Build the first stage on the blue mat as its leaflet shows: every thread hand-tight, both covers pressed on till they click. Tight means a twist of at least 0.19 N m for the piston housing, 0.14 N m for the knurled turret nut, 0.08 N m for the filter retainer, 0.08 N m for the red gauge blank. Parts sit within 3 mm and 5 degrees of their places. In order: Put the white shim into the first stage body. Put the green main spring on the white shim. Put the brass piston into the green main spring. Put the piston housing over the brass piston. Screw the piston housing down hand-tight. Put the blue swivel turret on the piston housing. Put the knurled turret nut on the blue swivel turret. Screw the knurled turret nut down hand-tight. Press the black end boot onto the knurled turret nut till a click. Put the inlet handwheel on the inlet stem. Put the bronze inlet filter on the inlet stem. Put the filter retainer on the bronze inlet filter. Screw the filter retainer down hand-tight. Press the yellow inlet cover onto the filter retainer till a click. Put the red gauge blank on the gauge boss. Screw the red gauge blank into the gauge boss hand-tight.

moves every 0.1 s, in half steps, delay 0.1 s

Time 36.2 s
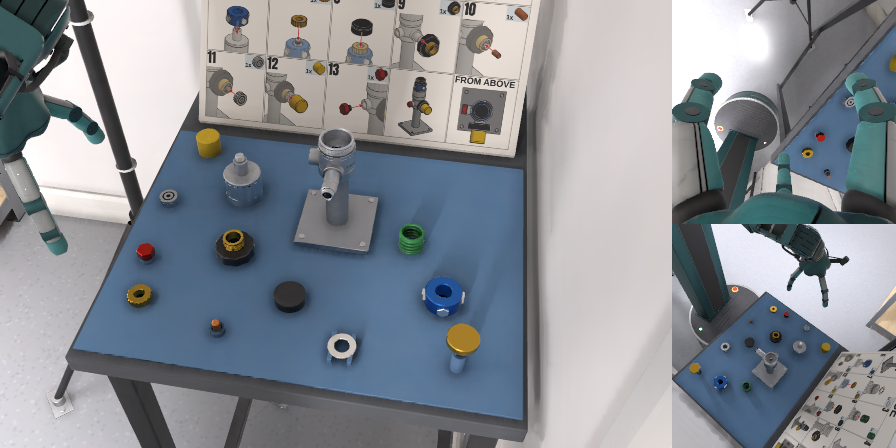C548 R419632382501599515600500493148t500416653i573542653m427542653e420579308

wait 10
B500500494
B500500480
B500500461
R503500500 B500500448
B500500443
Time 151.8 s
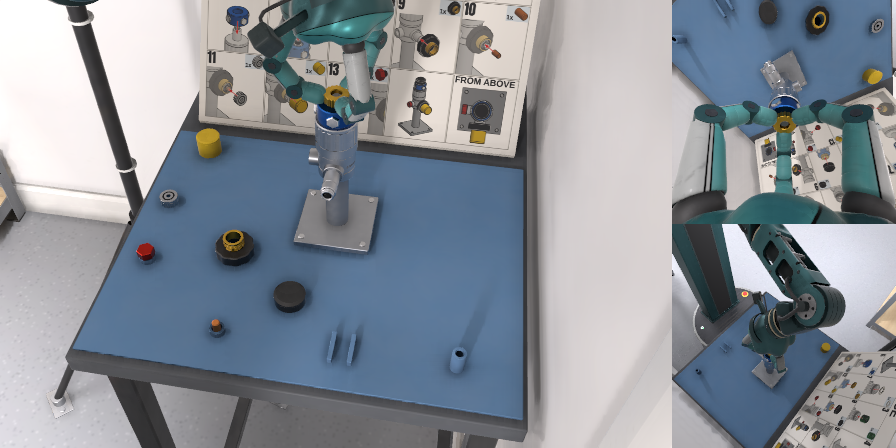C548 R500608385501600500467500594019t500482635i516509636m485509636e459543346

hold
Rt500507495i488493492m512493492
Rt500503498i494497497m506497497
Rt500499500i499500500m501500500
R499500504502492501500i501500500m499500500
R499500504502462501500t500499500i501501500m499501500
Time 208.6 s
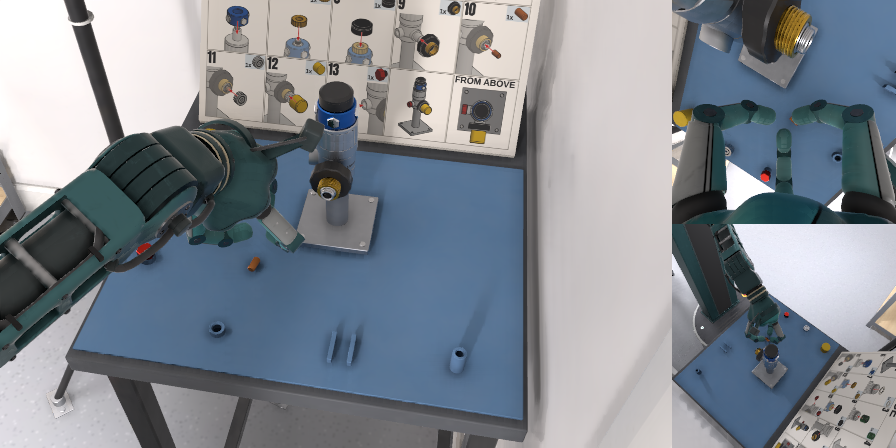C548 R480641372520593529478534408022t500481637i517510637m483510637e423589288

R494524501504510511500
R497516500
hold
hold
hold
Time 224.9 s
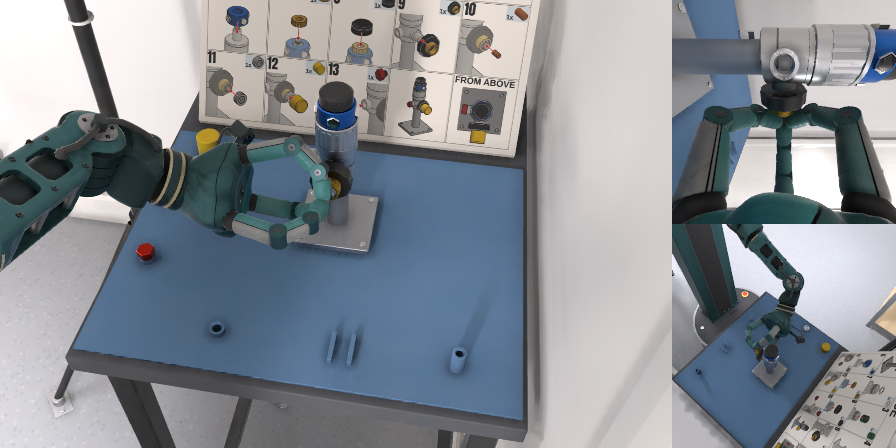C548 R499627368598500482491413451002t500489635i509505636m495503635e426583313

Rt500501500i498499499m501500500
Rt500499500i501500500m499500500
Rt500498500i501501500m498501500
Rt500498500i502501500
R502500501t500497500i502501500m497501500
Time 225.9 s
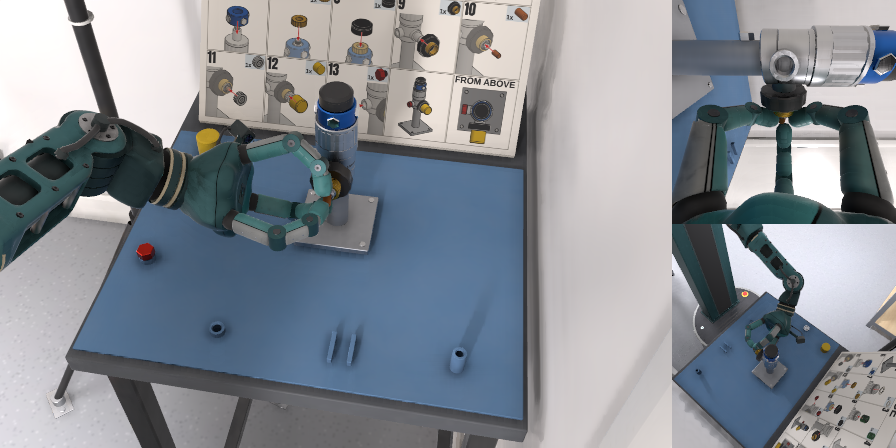C548 R499627369598500482491413451010t500485635i513508636m492505636e426583313

hold
Ri499500500
R500502497
R498504493
R497504490t500501500
R497502488t500502500
R498500486i499499500m497502500
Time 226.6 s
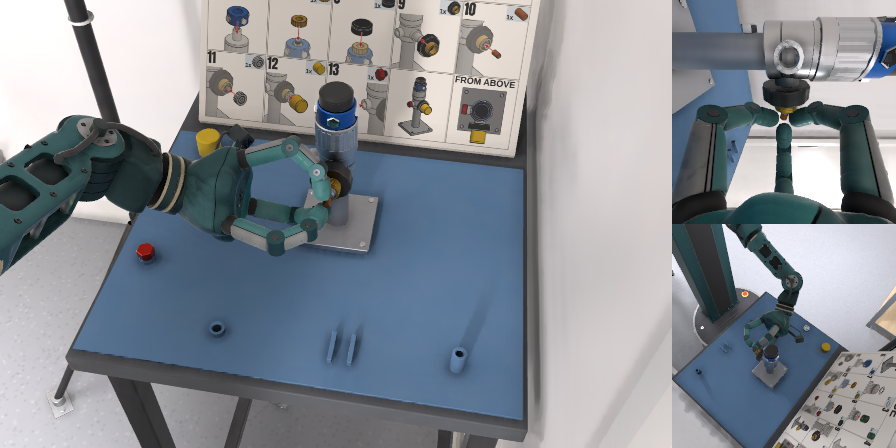C548 R499628367598500482491413451010t500485635i513508636m491505636e426583312

Rt500500501i499500501
Rm496502501
R500500500
hold
Rt500503500i498499500m502499500
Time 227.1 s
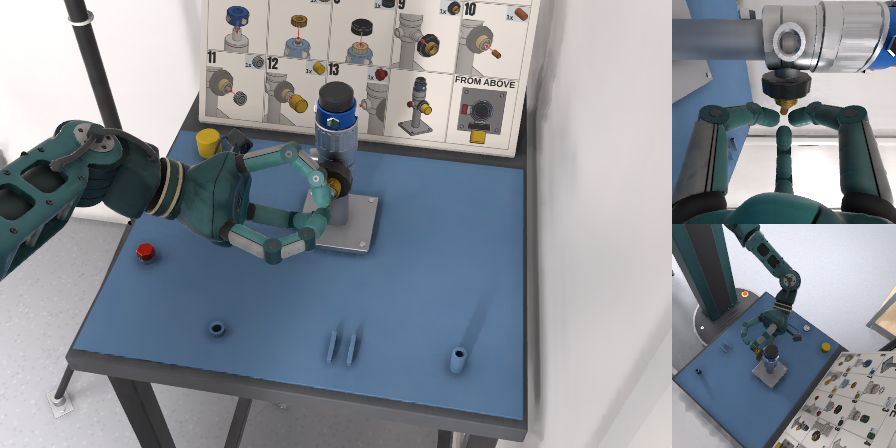C548 R498628366598500482491413451012t500485636i513507636m488507636e425584310

R501500498t500505500i496497500m504498500
R502500497t500505500
R504502498t500504500i496497500m504498500
R506502499t500504500i496497500m504498500
R503500500501500498500t500504500i496497500m504498500
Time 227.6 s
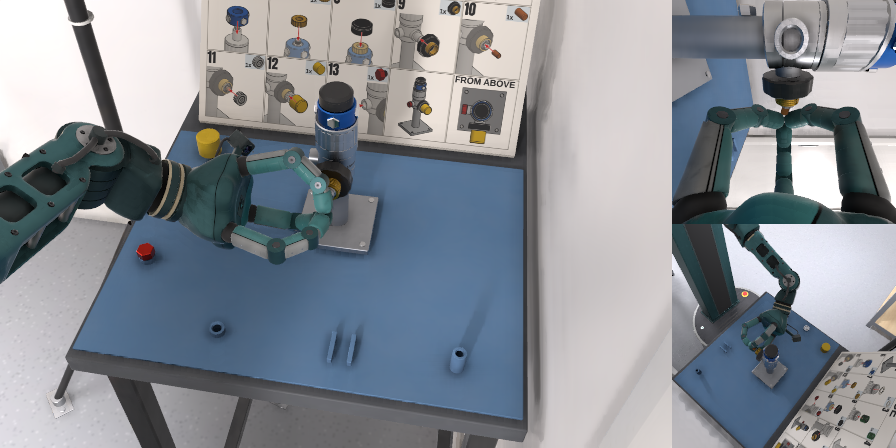C548 R499628365598500482491413451002t500491636i508505637m492505637e425584309

Rt500501500i499499499m501499499
R499500502t500503498i496498497m504498497
hold
Ri495497497
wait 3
R500500503
R502498504
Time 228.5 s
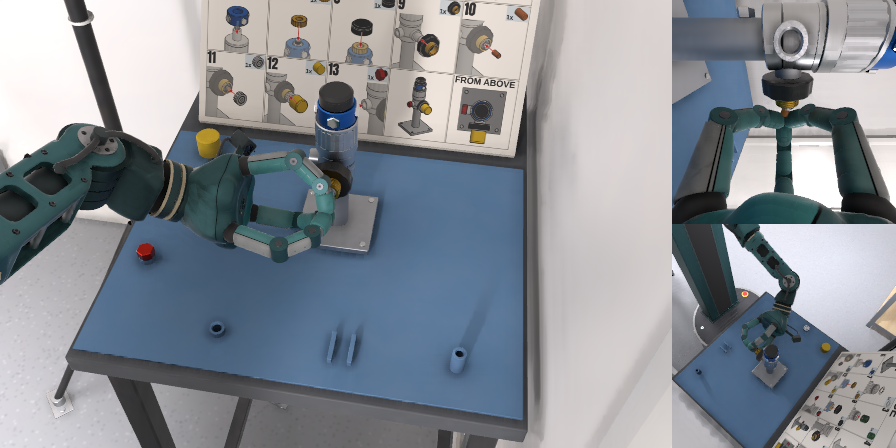C548 R499628365598500482490413451000t500492637i507504638m493504637e425584310

R501496506
R501498506
R501498506
R502498507
R501498508
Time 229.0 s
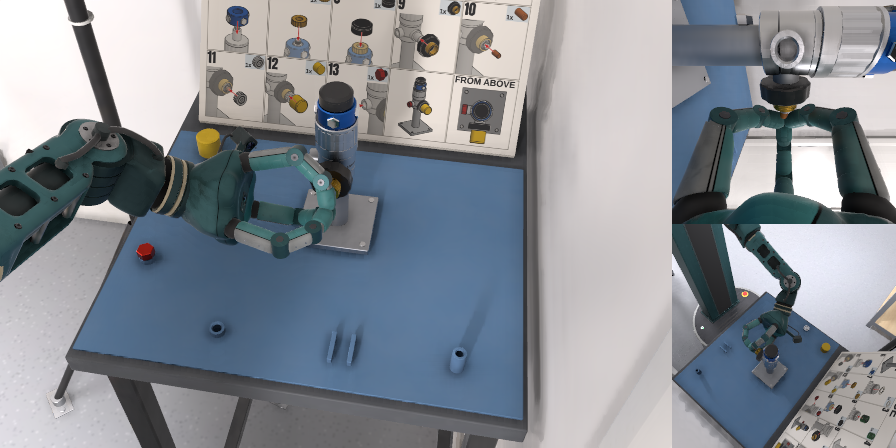C548 R500627366598500482490414451000t500492637i507504638m493504637e426584311

R501500506
R499500504
R500500503t500504497i495497496m504498497
Rt500503498i496497497m504498498
hold
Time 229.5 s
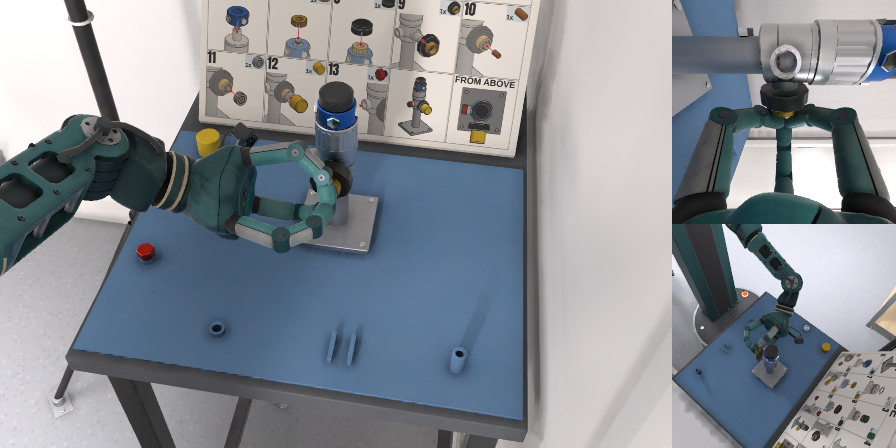C548 R500627368598500482490413451000t500493637i507504637m493504637e426583312

hold
R497500490
R495500481
R490500471
R486500469
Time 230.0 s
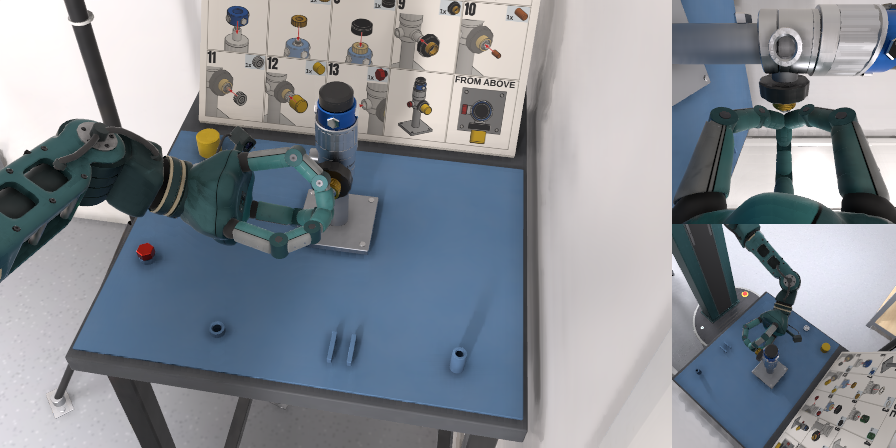C548 R499627364598500482491413451000t500493637i507504637m493504637e425585308

R486500476t500503498i495497496m504498497
R491500485m505497497
Rt500504498
Rt500504497m505497496
R500500500t500503498i496498497m503498498
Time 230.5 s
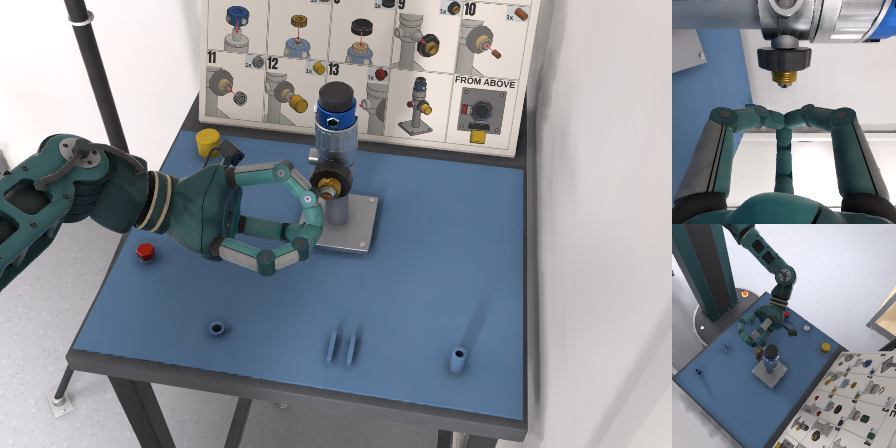C548 R497627361598500482491413451000t500493637i507504637m493504637e423586304

hold
R497498500t500502498
R491494508502500504500t500498499i500500498m499500499
R482490516504502511500t500489501i508505499m492505500
R468482528509504525500t500486500i513507499m487508500
R454474542510506539500t500487500i512507500
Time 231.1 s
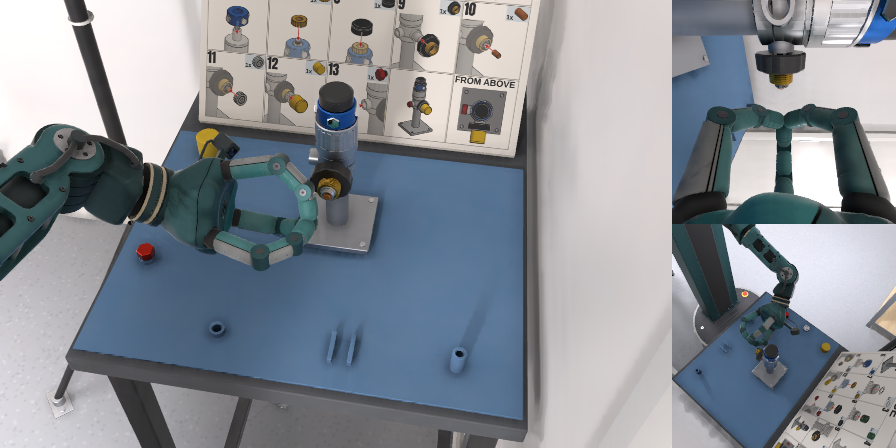C548 R495626362598504481493414450004t500489636i508505636m491505636e423586304

R443466549510506549500
R438462553507504556500t500498500
R435462553504502562500
R436462552503502564500
R440464547502498562500
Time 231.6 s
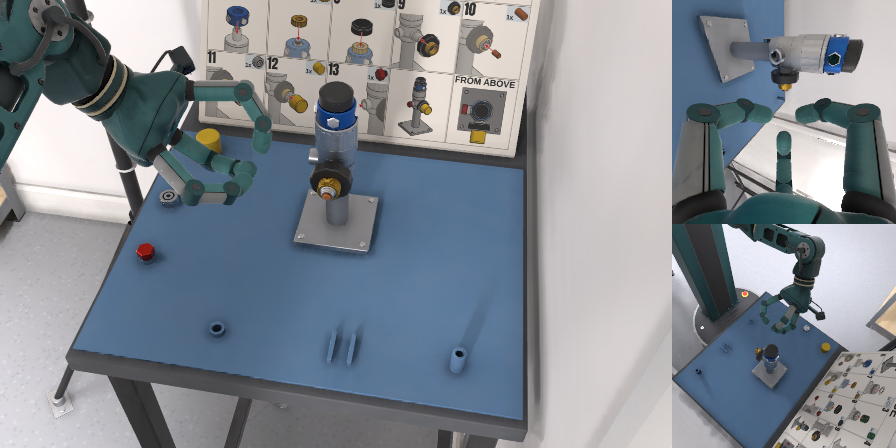C548 R479619375585548480529423443030t500477637i520512636m480512637e423584312

R445466543502494562500
R445468541502488562500
R447470537503484561500
R450476534506484561500
R452482531508484560500
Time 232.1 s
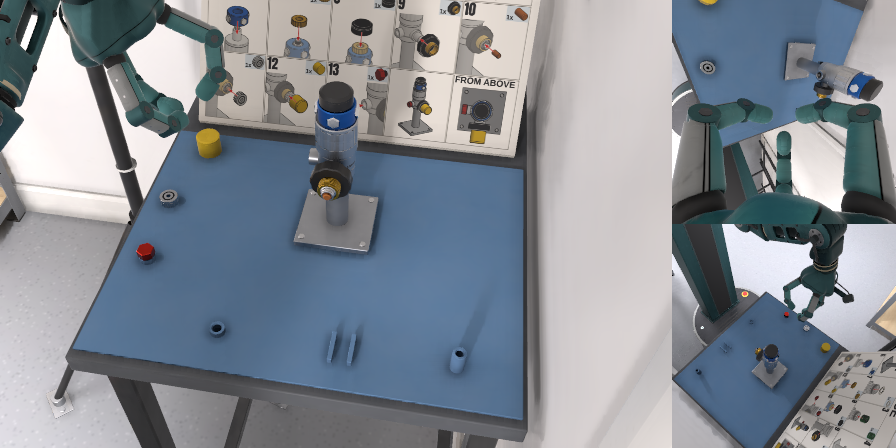C548 R462611387548587487571453447030t500477637i520512636m480512637e430576325

R460492525509488556500
R468502518510492549500
R479510511509496537500
R489512504507498523500
R496512502504500511500
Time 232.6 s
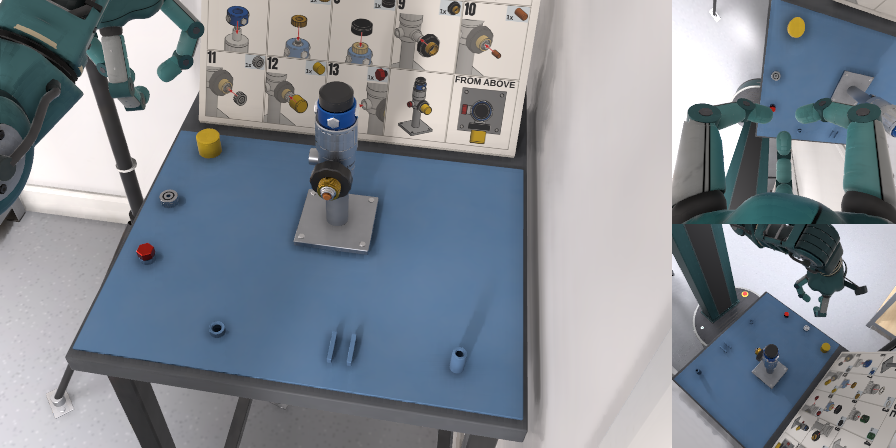C548 R451610393505600499588495454030t500477637i520512636m480512637e438572329

R500510500
hold
hold
R500500500
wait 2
R500506500
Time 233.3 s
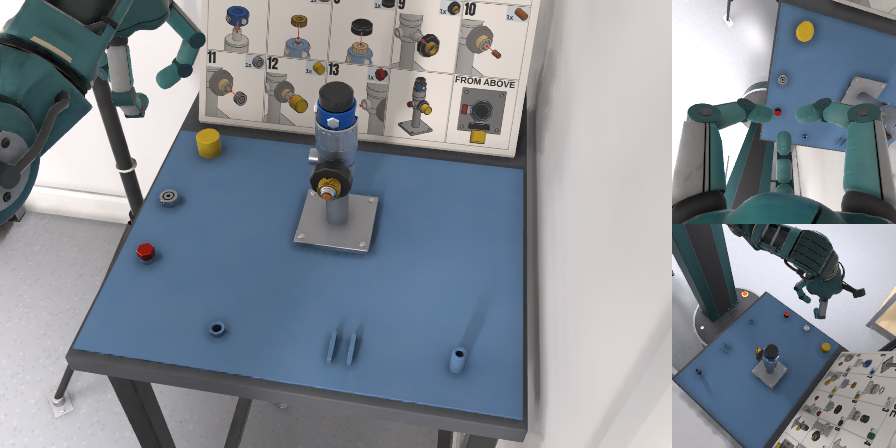C548 R450612394500600500589500453030t500477637i520512636m480512637e439573328

R500520500e500518500
R500534500e500536500
R500544500e500544500
R500552500e500544497
R500550500e500542497
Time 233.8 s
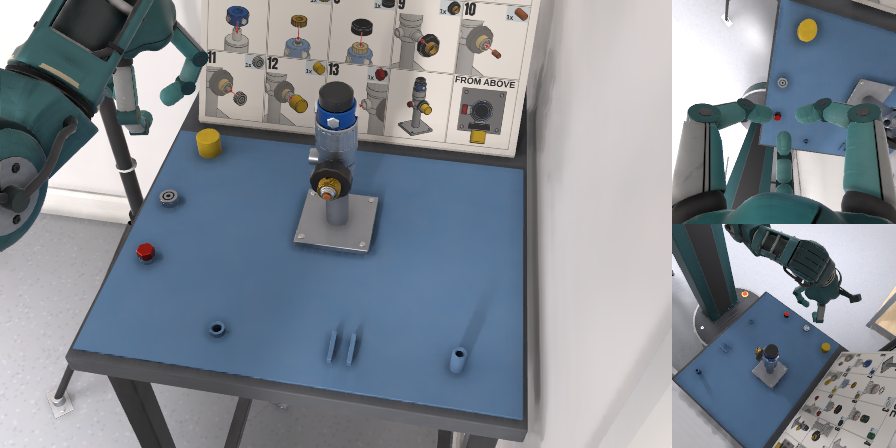C548 R450619394500600500589500453030t500477637i520512636m480512637e439579328

R500542500e500542500
R500538500e502542501
R500542500e500542500
R500542500e500542500
R500540500e500542500
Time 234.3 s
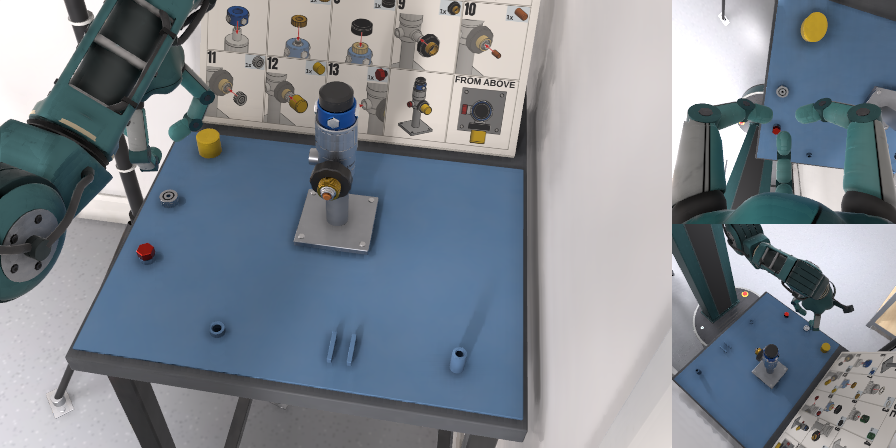C548 R450631394500600500589500453030t500477637i520512636m480512637e439590327

R500540500e500542500
R500542500e500542500
R500542500e500542500
R500538500e502540501
R500528500e502538504
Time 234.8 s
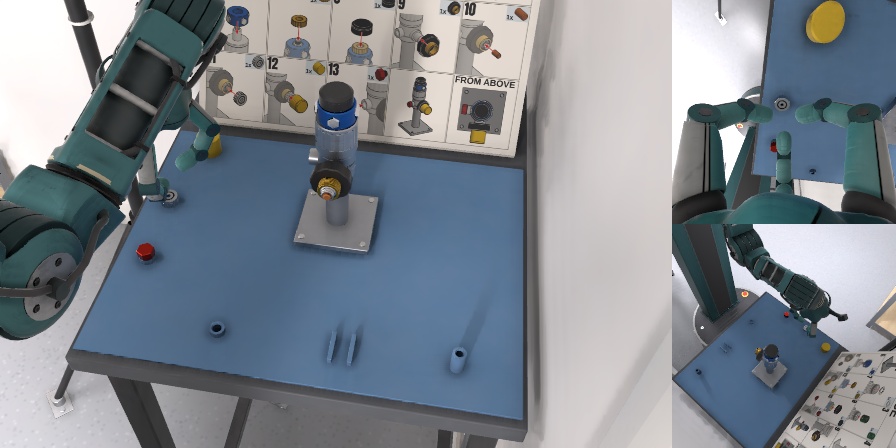C548 R450643394500600500589500453030t500477637i520512636m480512637e439602327

R500514500e502524504
hold
hold
hold
hold
